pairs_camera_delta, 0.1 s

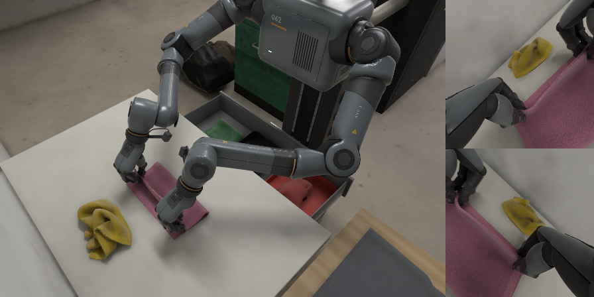R -258 91 988, 8 60 79, -63 65 -42, 0, tips 16 38 124, 24 51 125, 6 50 125, -13 47 121. L -130 195 888, 9 61 79, 82 -50 30, 0, tips 15 -40 124, 24 -51 125, 6 -51 126, -13 -48 121. Base. Camera 953, 0 -67 -74

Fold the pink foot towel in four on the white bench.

R: position x=-2 y=+8 z=+5 rotation rx=+0.6 ry=-0.1 rz=-0.1 thumb thumb_x=+5 thumb_y=+35 thumb_z=-17 index index_x=-2 index_y=-21 index_z=-11 middle middle_x=+0 middle_y=-11 middle_z=-6 ring ring_x=+0 ring_y=+0 ring_z=+0 | L: position x=-2 y=+8 z=+6 rotation rx=+0.0 ry=+0.4 rz=-0.3 thumb thumb_x=+7 thumb_y=-34 thumb_z=-17 index index_x=-2 index_y=+20 index_z=-10 middle middle_x=+0 middle_y=+13 middle_z=-7 ring ring_x=-1 ring_y=+0 ring_z=+0 | base forward=+0 left=+0 turn_left=+0.0
